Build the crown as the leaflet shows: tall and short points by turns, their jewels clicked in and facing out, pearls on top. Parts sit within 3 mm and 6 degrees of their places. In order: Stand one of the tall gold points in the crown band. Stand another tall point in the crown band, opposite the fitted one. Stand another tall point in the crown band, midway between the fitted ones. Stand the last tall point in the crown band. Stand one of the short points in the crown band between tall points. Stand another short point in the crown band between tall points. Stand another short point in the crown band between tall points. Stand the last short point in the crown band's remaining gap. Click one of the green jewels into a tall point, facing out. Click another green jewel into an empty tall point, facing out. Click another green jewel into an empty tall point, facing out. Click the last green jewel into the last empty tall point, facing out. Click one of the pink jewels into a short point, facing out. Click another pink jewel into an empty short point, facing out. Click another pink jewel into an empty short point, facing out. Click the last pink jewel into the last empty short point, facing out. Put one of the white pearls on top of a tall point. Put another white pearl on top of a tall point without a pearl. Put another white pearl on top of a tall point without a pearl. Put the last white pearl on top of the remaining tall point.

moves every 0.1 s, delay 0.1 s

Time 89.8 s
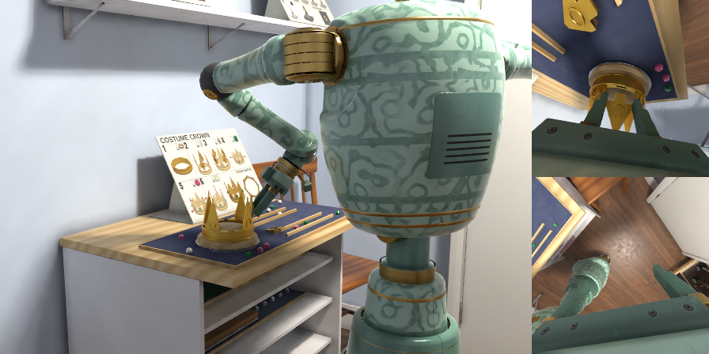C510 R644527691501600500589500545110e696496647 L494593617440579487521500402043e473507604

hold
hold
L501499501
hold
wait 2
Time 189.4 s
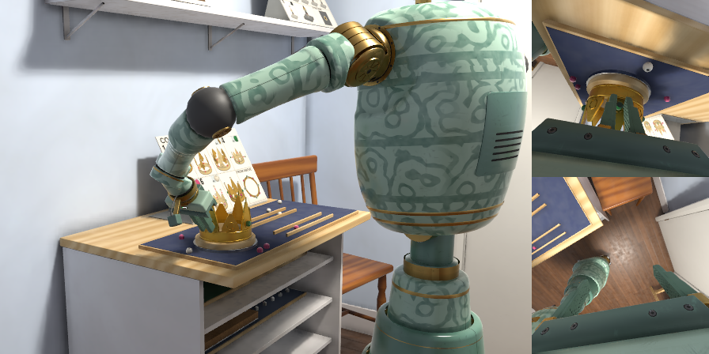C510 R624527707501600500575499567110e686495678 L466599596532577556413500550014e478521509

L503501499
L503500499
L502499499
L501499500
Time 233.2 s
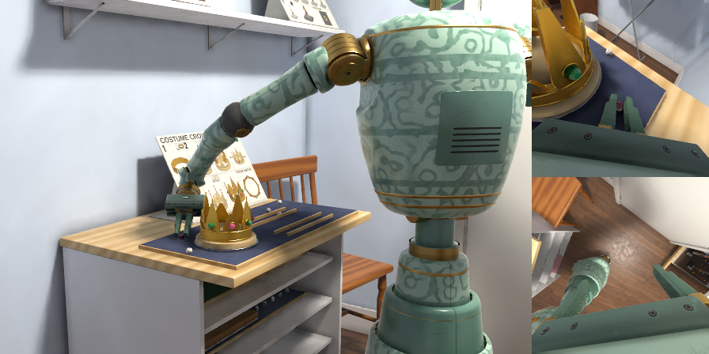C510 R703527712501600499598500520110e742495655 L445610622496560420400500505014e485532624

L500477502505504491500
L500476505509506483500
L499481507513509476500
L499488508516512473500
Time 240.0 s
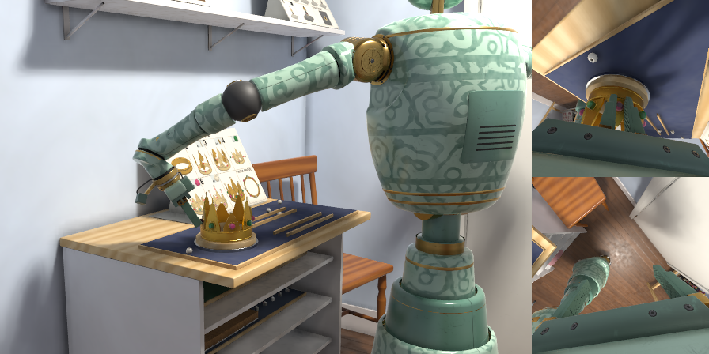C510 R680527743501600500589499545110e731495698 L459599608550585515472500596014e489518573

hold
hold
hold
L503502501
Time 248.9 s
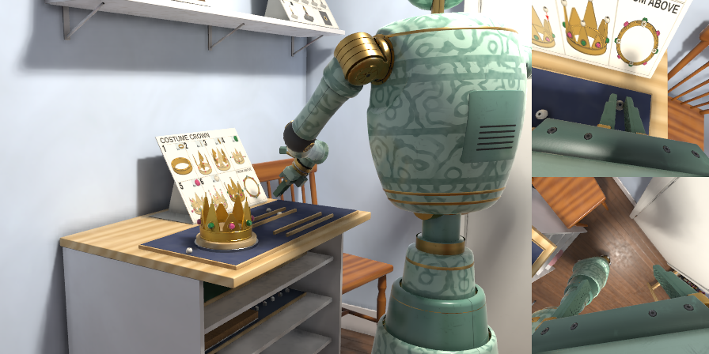C510 R680527743501600500589500545110e731495698 L512602734443574535553500585014e526545648

L482459467499492499500
L480461463499490499500
L479463462499489500500
L480466464499490500500
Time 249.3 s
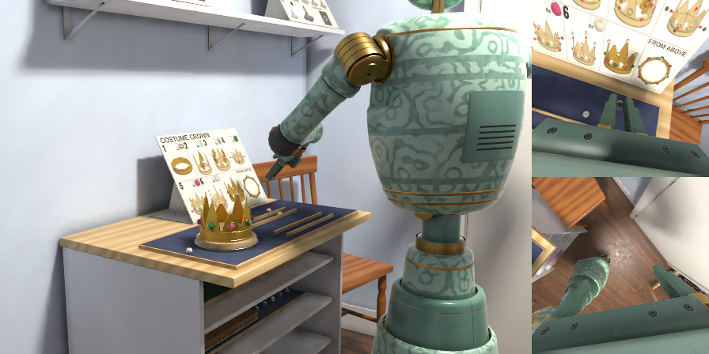C510 R680527743501600500589500545110e731495698 L503583718440576527541500591014e514547634

L482470467499491500500
L487479476499493500500
L491487485499496500500
L496494493e497499497
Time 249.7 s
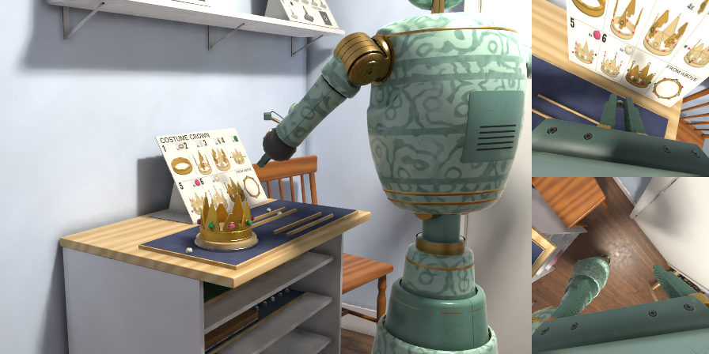C510 R680527743501600500590500545110e731495698 L498574708438576521532500595014e512548629

L499498497500499500500e498498499
Le499499500
hold
B500500501
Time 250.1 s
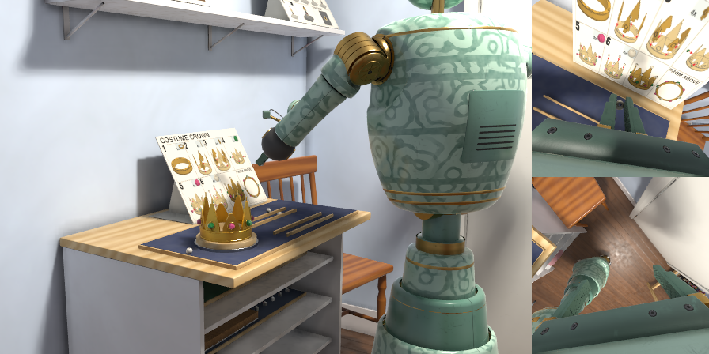C510 R680527743501600500589500545110e731495698 L497573706438576520531500595014e511548628

B500500508
B500500520
B501500534
B501500547
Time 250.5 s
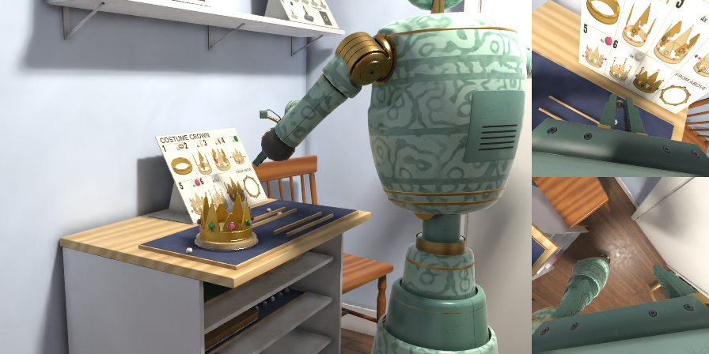C510 R675527745501600500588500548110e729495701 L493573701437576517527500596014e511548625

B501500557
B501500564
B501500570
B501500572
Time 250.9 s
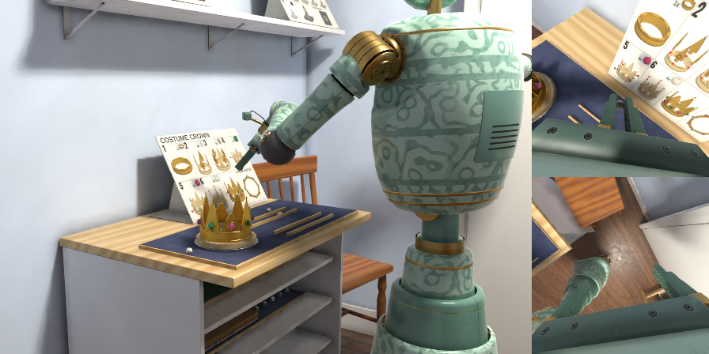C510 R650527754501600500577500563110e713495719 L479573677435576506509500600014e510548607

B501501571
B501501567
B501500559
B501500549
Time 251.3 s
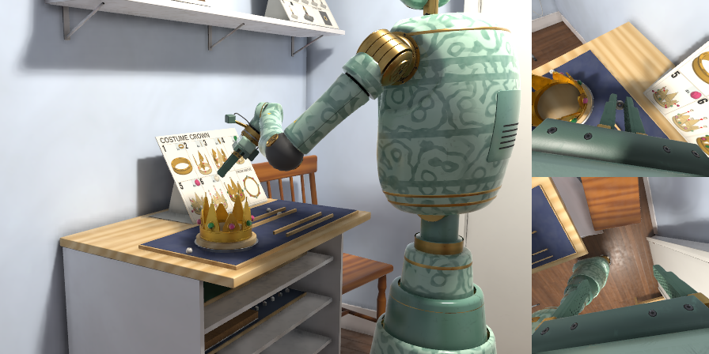C510 R616527757501600500561499579110e682495740 L468573644436576491486500599014e515548579

B501500538
B501500524
B500500510
hold
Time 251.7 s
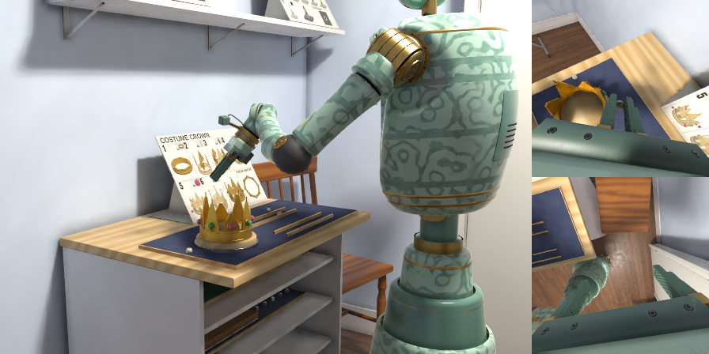C510 R605527757501600500554499584110e672495744 L466573632437576486479500598014e518548572

hold
hold
hold
hold
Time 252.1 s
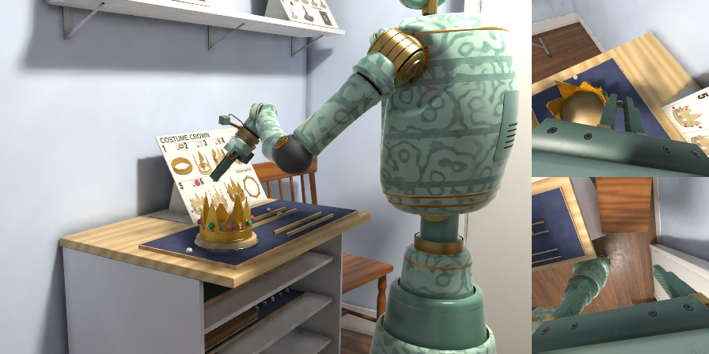C510 R605527757501600500554500584110e672495744 L466573632436576486478500598014e518548572

hold
L501498492500498500500
L501496482500496500500
L501493468500493500500
L502492456500490501500
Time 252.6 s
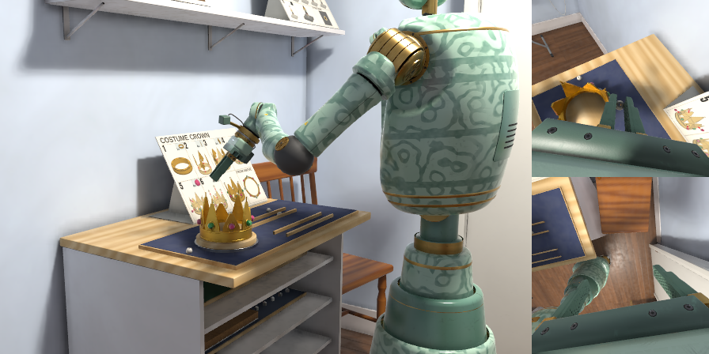C510 R605527757501600500554500584110e672495744 L466572628437576484476500597014e519549569

L502494449499489501500
L502497449499489501500
L502501457499490501500
L502505467499492501500
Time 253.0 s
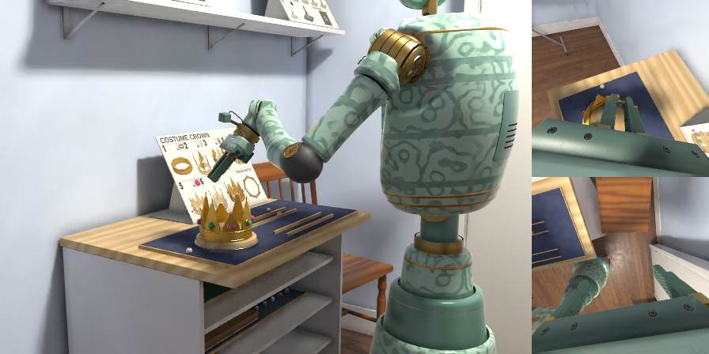C510 R605527757501600500554500584110e672495744 L467569608439575475462499592014e524551557

L501508481
L500509492499498500500
L500506498
hold
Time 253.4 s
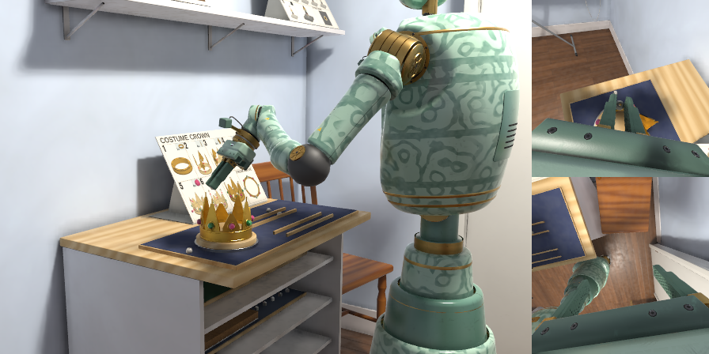C510 R605527757501600500554500584110e672495744 L467573598440574470455500589014e526551550

hold
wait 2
L500502500
L500505500
L500507500
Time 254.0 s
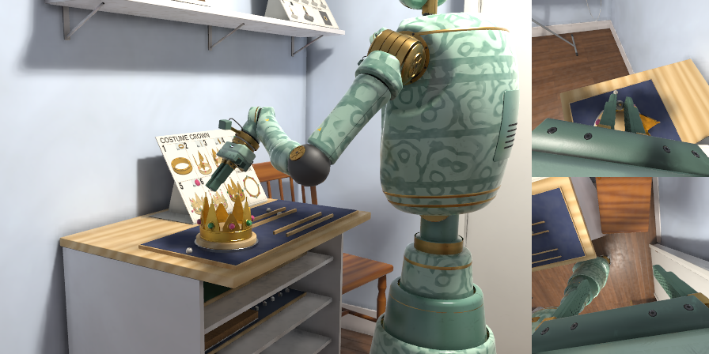C510 R605527757501600500554500584110e672495744 L467574599440574469455500589014e526551550

L500508500
L500507499
L500505499
L501505500
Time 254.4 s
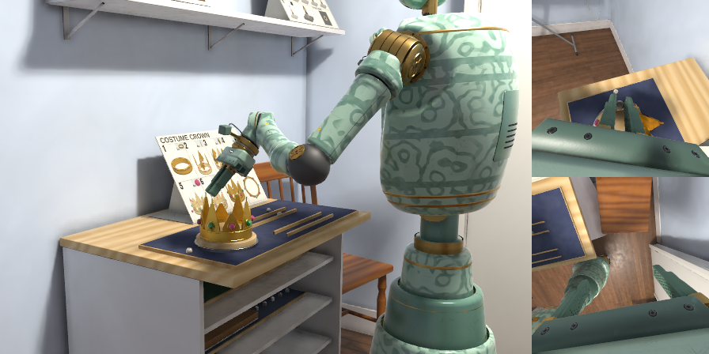C510 R605527757501600500554500584110e672495744 L467577599440574469455500589014e526551549

L501504500
L500503500
L500504500
hold
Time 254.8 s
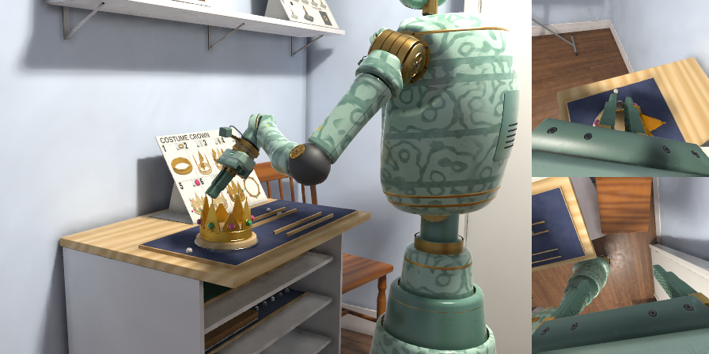C510 R605527757501600500554500584110e672495744 L467578599440574469455500589014e526551549

hold
L500502500
L500500500
L500499499501500500500
L500499498
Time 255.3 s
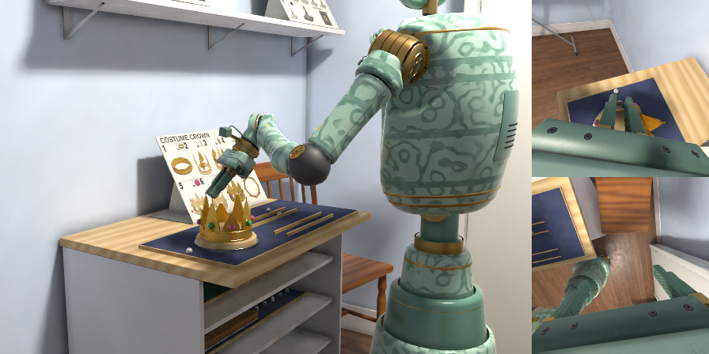C510 R605527757501600500554500584110e672495744 L467578599440574469455500589014e526551549

hold
L501499500
L501500502
hold
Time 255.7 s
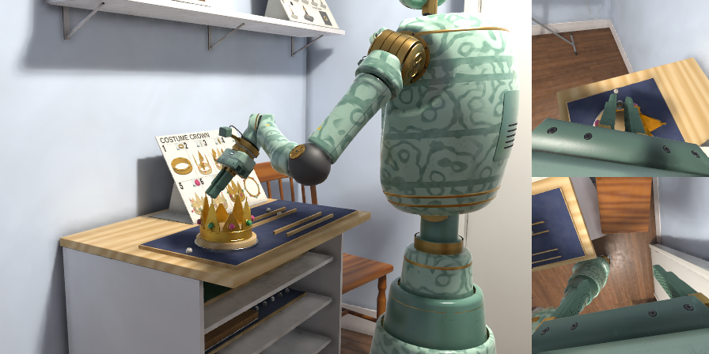C510 R605527757501600500554500584110e672495744 L467577598440574470455499589014e526551549

L499499501
L498499500
L499500499
L501501498
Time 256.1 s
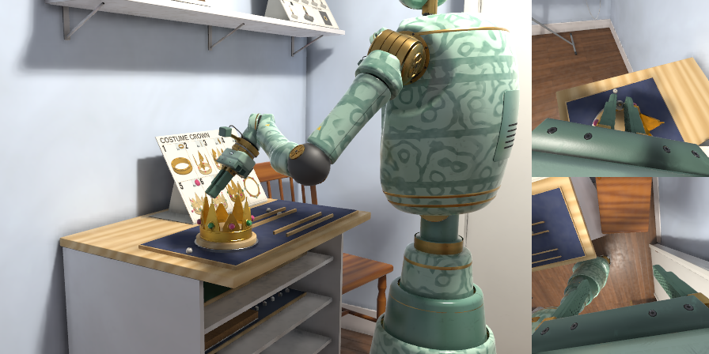C510 R605527757501600500554500584110e672495744 L467577599440574470455499589014e526551549

L502502499
L501503500
hold
L501504500
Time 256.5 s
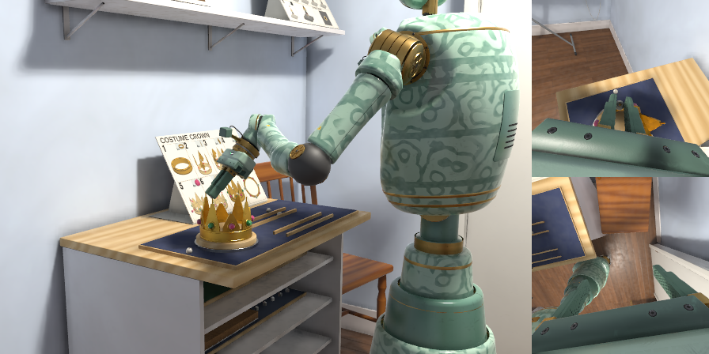C510 R605527757501600500554500584110e672495744 L467578599439574470455499589014e526551549

hold
hold
L500499500
L500494499
L500494498
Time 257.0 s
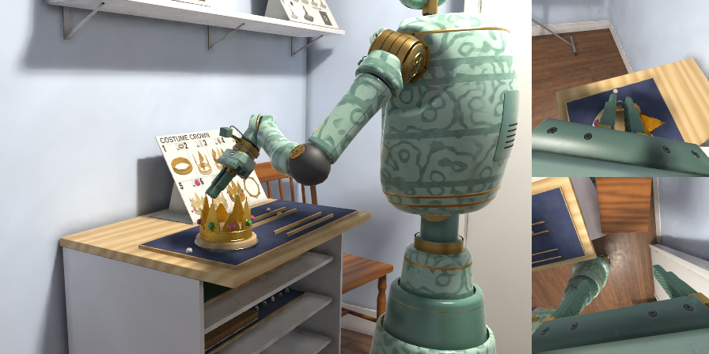C510 R605527757501600500554500584110e672495744 L467578599440574470455499589014e526551549

L501498498
hold
hold
L500502500
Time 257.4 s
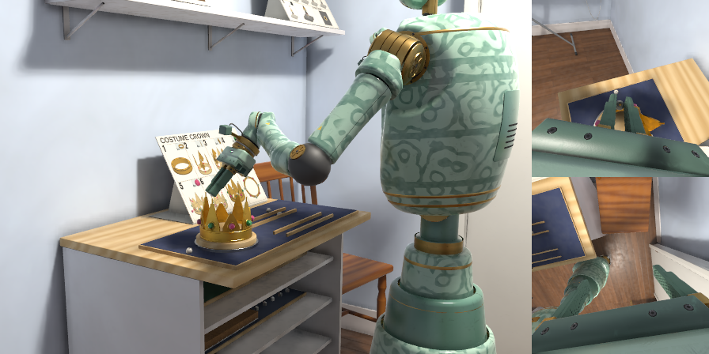C510 R605527757501600500554500584110e672495744 L467576598440574470455499589014e526551549

L500504500
L501505499
L501504499
L500503500
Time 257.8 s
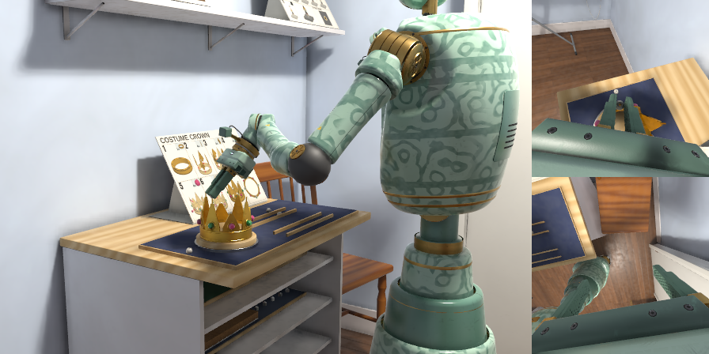C510 R605527757501600500554500584110e672495744 L467578598440574470455499589014e526551548

L500502500
hold
hold
hold
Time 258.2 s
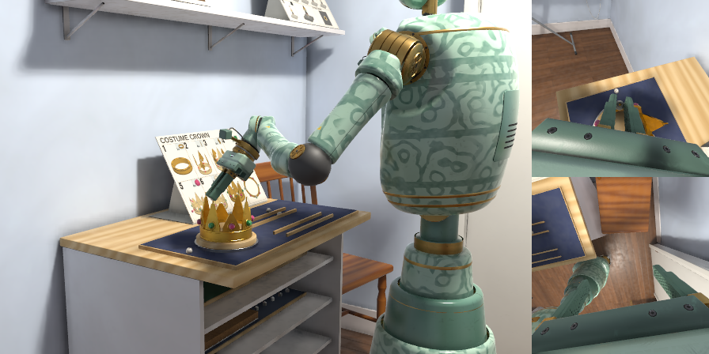C510 R605527757501600500554500584110e672495744 L467579598440574470455499589014e526551548

L500502499
L500505500
L501505500
L501503500
hold
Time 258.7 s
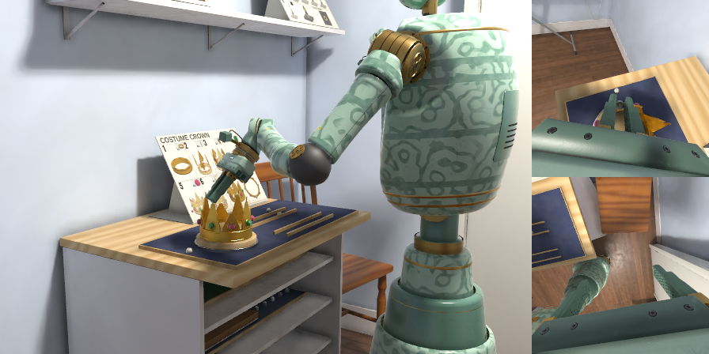C510 R605527757501600500554500584110e672495744 L467580598440574470455499589014e526551548

L500500500500500500511
hold
hold
hold
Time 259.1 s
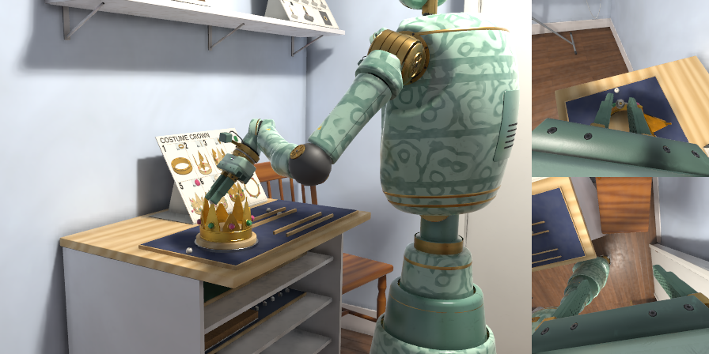C510 R605527757501600500554500584110e672495744 L467581598440574470455499589025e526551548

L501498499
L500492499
L499487499500500499500
L495490497503500493500
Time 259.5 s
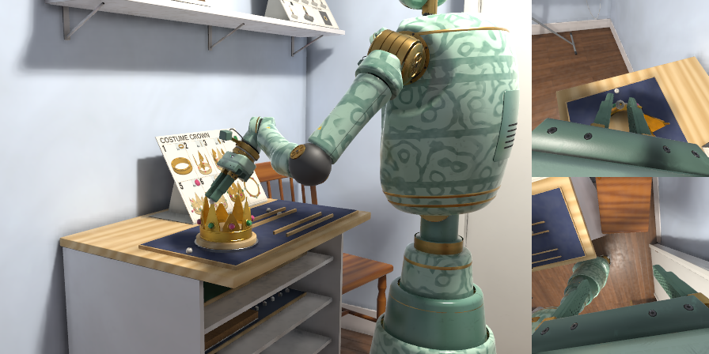C510 R605527757501600500554500584110e672495744 L467578598440574470455500589025e526551548

L491498495507500486503
L487512493509500481500
L486523492511500479500
L486527492512500478500
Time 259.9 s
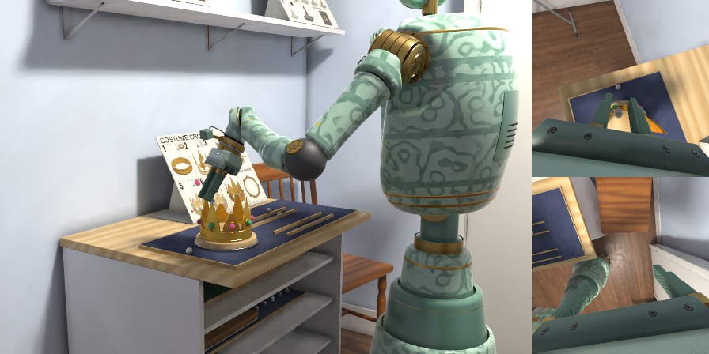C510 R605527757501600500554500584110e672495744 L462582595462591480455501589028e523547547

L487528492512500478500
L487528493511500480500
L488528493510500482500
L492526495507500487500
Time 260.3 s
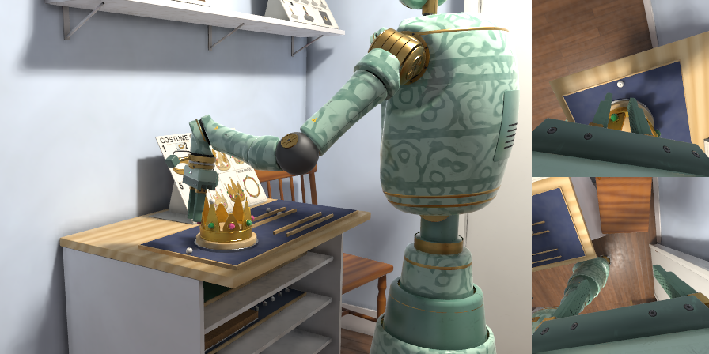C510 R605527757501600500554500584110e672495744 L456595592493600496455500589028e518544551

L495524497504500493500
L498519498502500497500
L500513499
L500506499
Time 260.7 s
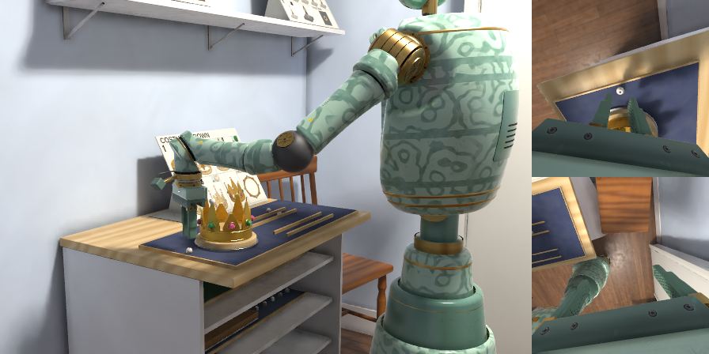C510 R605527757501600500554499584110e672495744 L455603591501600500454500589028e517544555

hold
hold
L500503500
L500507499
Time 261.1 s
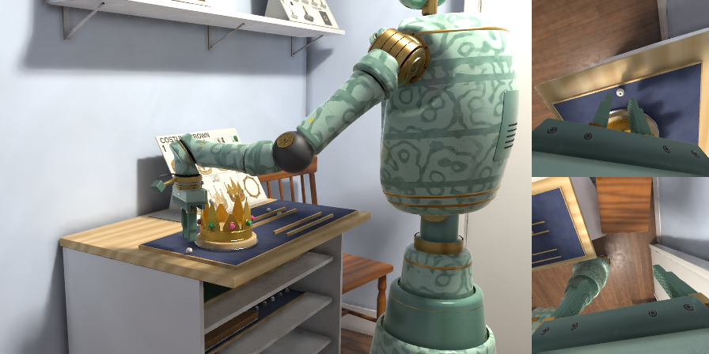C510 R605527757501600500554500584110e672495744 L455604591500600500455500589028e518545555

L500511499
L500513500
L499513500500501501500
L499512499
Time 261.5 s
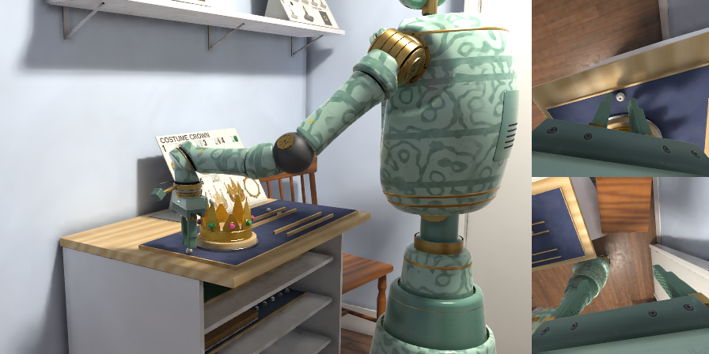C510 R605527757501600500554500584110e672495744 L454610591500600500455500589028e518546557

L500509499
L501505500
hold
hold
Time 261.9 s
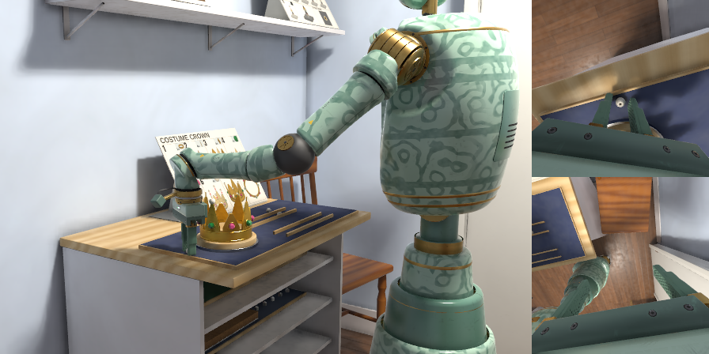C510 R605527757501600500554500584110e672495744 L454613591499600500455500590028e518546558

L500500500500500500472
hold
hold
hold
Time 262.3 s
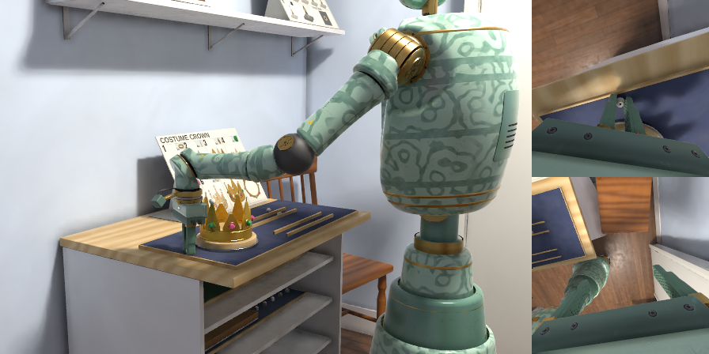C510 R605527757501600500554500584110e672495744 L454613591499600500455500590014e518546558

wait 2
L500491500
L500480500
L501466500500503500500
L501455503500507499500
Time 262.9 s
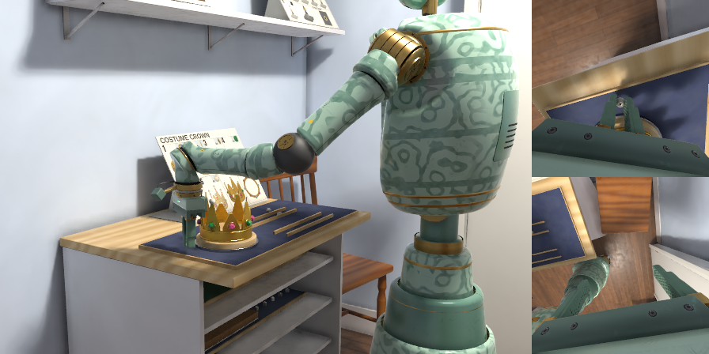C510 R605527757501600500554500584110e672495744 L454607591499600500456500590014e518546556

L504449512500511499500
L506448522500513499500
L509454534500514499500
L511461543500514499500
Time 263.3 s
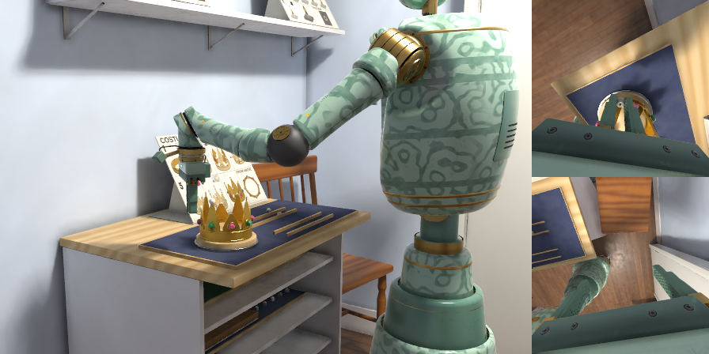C510 R605527757501600500554499584110e672495744 L456585598499600500472500596014e515541554

L512468545500513499500
L512474543500514499500e490492528
L509484533500515499500e495496524
L506494521500515500500
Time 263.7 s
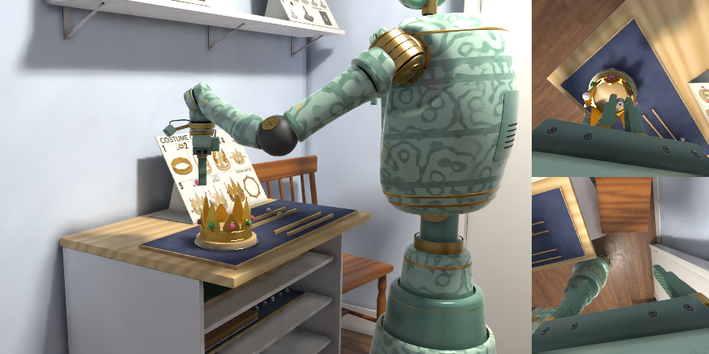C510 R605527757501600500554499584110e672495744 L461573617500600500493500600014e509537564

L503503510501511500500
L501508503
L501507500
hold
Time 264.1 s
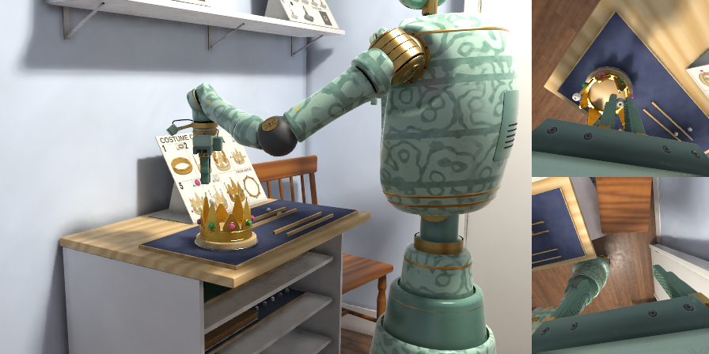C510 R605527757501600500554499584110e672495744 L462574621500600500505500600014e510537569

hold
hold
hold
L498503499
L497507499
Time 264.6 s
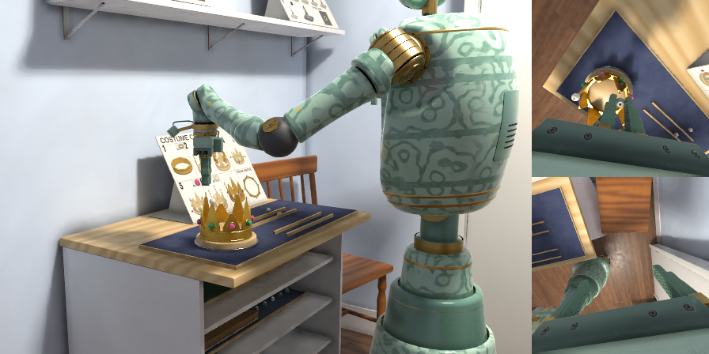C510 R605527757501600500554500584110e672495744 L462575621500600500505500600014e510538569

L499509499
L500508499
L500507500
L500506500
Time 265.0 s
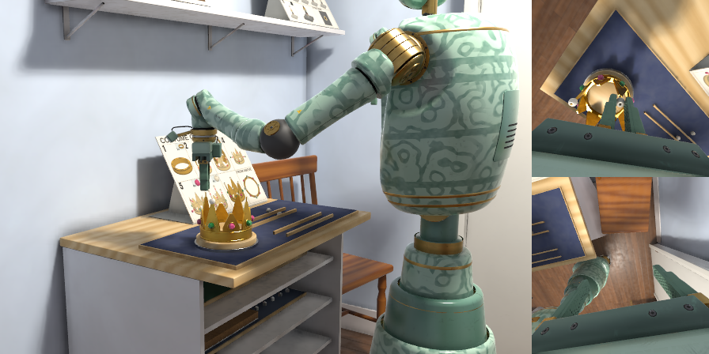C510 R605527757501600500554500584110e672495744 L462578620500600500505500600014e511539569

L500505499
L501504500
L501502500
L500501500
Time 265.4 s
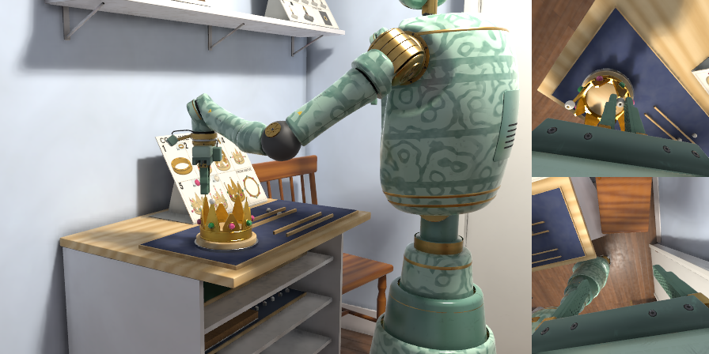C510 R605527757501600500554500584110e672495744 L462581620500600500505500600014e512540570

hold
hold
hold
L500502500
L500505500
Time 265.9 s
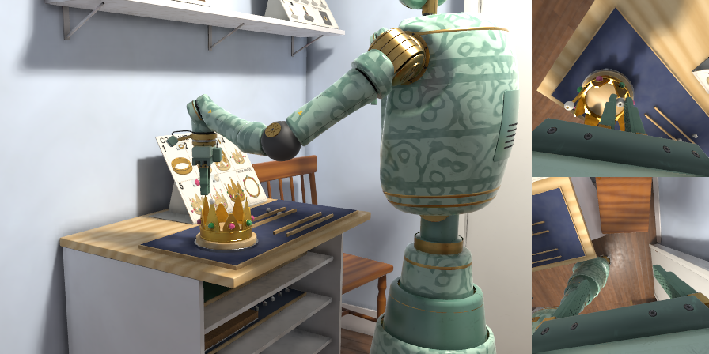C510 R605527757501600500554500584110e672495744 L462581620500600500505500600014e512540570

L500505500
hold
L501501499
L501501499499500500511
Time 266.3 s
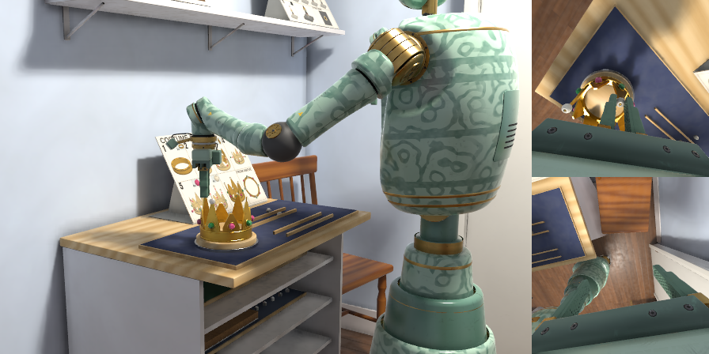C510 R605527757501600500554500584110e672495744 L462583621500600500505500600014e512541570

hold
hold
L500499500
L500498500
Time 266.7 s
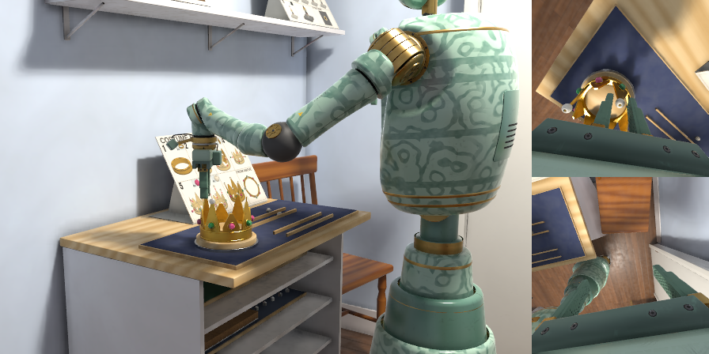C510 R605527757501600500554500584110e672495744 L462583620500600499505501600025e512541570

L501491500501501501500
L502483504501502501500
L510482519502506501500e499499508
L519487535504512502503e503504516
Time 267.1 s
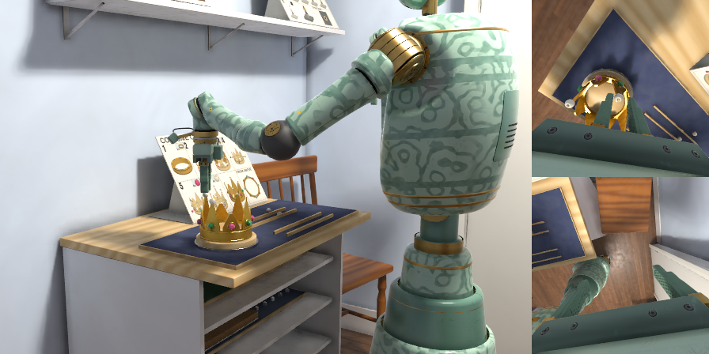C510 R605527757501600500554499584110e672495744 L462578622499600501508500600025e511540570

L526496546506516503500e508509521
L528503551506518504500
L529508552506519505500
L528510552507520506500
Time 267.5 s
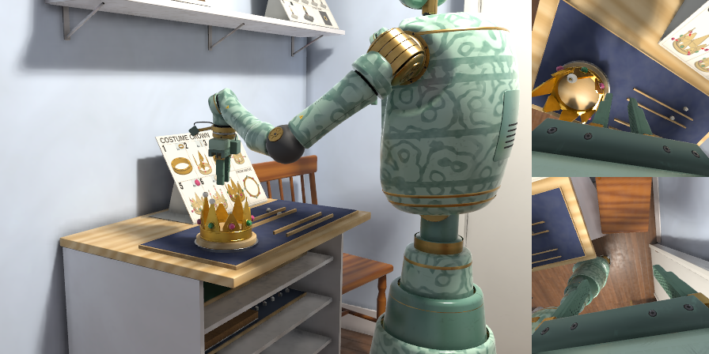C510 R605527757501600500554499584110e672495744 L475578646494599511536492593028e516544581

L528512552507520507500
L528513551506520508500
L528514550506520509500
L528515550506520509500
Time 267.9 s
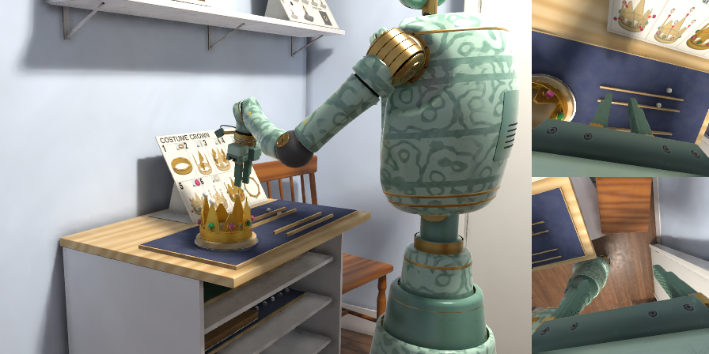C510 R605527757501600500554499584110e672495744 L486583666489597520560490579028e520547589

L528517550506519509500
L527518550505518509500
L525519547505516508500
L523519543504514508500
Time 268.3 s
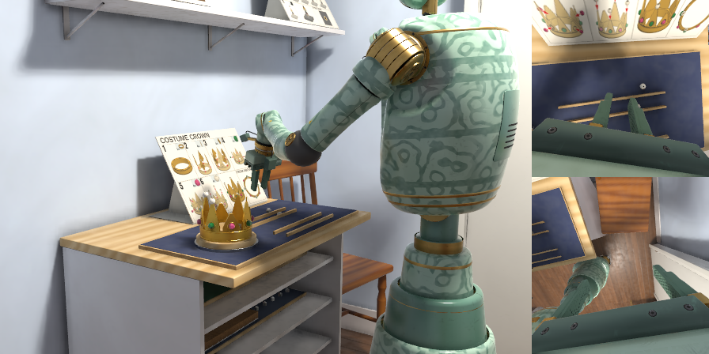C510 R605527757501600500554499584110e672495744 L498591688484594531581495558028e526548600

L517519534503511507500
L511519525503507505500
L505517514502504503500
L501513506
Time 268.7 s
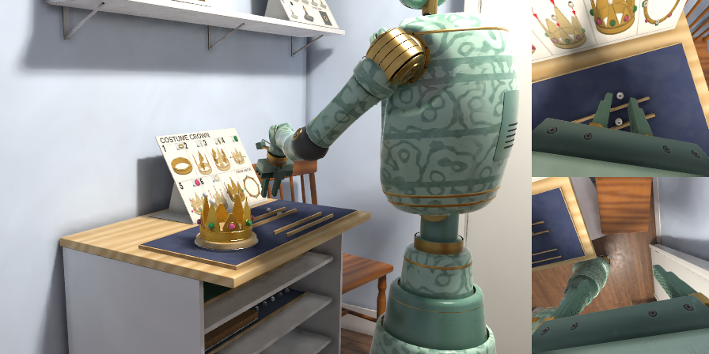C510 R605527757501600500554499584110e672495744 L505600702481591537589500545028e532546611

L499507501
hold
hold
hold
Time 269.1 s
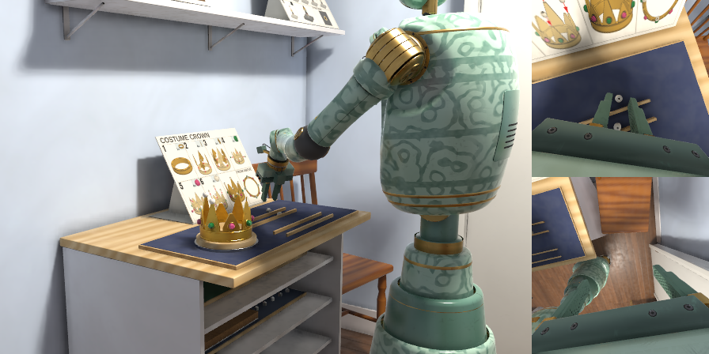C510 R605527757501600500554500584110e672495744 L505602703481591538589500545028e532545612

hold
L500503500
L499507501
L499511502
L499514502
